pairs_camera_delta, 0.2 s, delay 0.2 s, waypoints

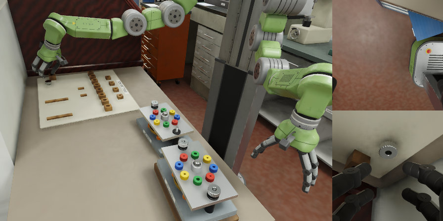R -555 -181 1050, -51 60 62, -39 48 -79, 36, tips 19 -26 146, 18 26 147, -18 26 146, -18 -26 147. L 319 156 631, -7 84 54, -64 -45 63, 126, tips 18 74 147, 18 -74 147, -18 -74 147, -18 74 147. Base. Camera 520, 7 -84 -53

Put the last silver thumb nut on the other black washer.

R: position x=-12 y=+11 z=+11 rotation rx=-0.4 ry=-1.3 rz=+0.1 grip=-1 thumb thumb_x=+0 thumb_y=+0 thumb_z=+0 index index_x=+0 index_y=+0 index_z=-1 middle middle_x=+0 middle_y=+0 middle_z=+0 ring ring_x=+0 ring_y=+0 ring_z=+0 | L: position x=+0 y=+0 z=+0 | base forward=+0 left=+0 turn_left=+0.0
